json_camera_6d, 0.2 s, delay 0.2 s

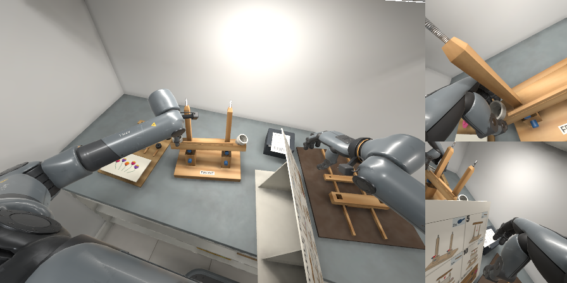R 330 46 583, -5 52 85, -21 -84 50, 56, tips 17 10 123, 27 82 124, 6 83 124, -16 83 121. L -138 -14 717, -2 80 60, 10 60 -80, 38, tips 16 -17 124, 26 -73 125, 6 -71 122, -13 -41 62. Base. Head 17 49. Camera 685, 0 -66 -75
{"right": {"position": [0.330, 0.046, 0.583], "rotation": [-0.976, 0.159, -0.150, -0.214, -0.836, 0.505], "gripper": 0.056, "thumb": [0.017, 0.010, 0.123], "index": [0.027, 0.082, 0.124], "middle": [0.006, 0.083, 0.124], "ring": [-0.016, 0.083, 0.121]}, "left": {"position": [-0.138, -0.014, 0.717], "rotation": [0.994, -0.045, 0.098, 0.105, 0.597, -0.796], "gripper": 0.038, "thumb": [0.016, -0.017, 0.124], "index": [0.026, -0.073, 0.125], "middle": [0.006, -0.071, 0.122], "ring": [-0.013, -0.041, 0.062]}, "base": [0.000, 0.000, 0.000], "head": [0.304, 0.854]}

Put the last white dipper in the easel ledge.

{"right": {"position": [0.330, 0.045, 0.583], "rotation": [-0.976, 0.159, -0.150, -0.214, -0.836, 0.505], "gripper": 0.056, "thumb": [0.017, 0.010, 0.123], "index": [0.027, 0.082, 0.124], "middle": [0.006, 0.083, 0.124], "ring": [-0.016, 0.083, 0.121]}, "left": {"position": [-0.138, -0.010, 0.718], "rotation": [0.994, -0.044, 0.096, 0.103, 0.590, -0.801], "gripper": 0.055, "thumb": [0.016, -0.012, 0.124], "index": [0.027, -0.081, 0.125], "middle": [0.006, -0.087, 0.125], "ring": [-0.013, -0.040, 0.065]}, "base": [0.000, 0.000, 0.000], "head": [0.306, 0.853]}
